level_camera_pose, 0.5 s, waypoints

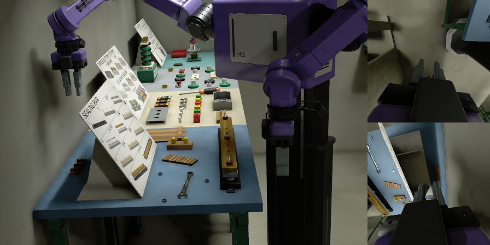R -358 370 1496, 1 100 0, -100 1 6, 22. L 200 484 1093, 0 100 0, 20 0 98, 26. Base. Camera 655, -2 31 95, 100 6 0
R410593624501600500400501506022 L550621523500600500520500598026 B500500500

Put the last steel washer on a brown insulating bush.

R403637643500600500400500506022
